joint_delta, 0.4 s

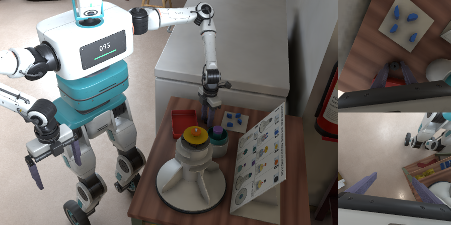R joints -16 121 9 122 112 -67 34, 357 -362 978, 0 0 -100, 0 100 0, 128. L joints 85 72 -122 107 -104 56 111, 365 386 745, 0 0 -100, 95 -32 0, 44. Torso joints 369. Base. Camera 1111 -635 1881, -53 54 -66, 70 71 2

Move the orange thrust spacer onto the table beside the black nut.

L540531528540520564496512 B500500500
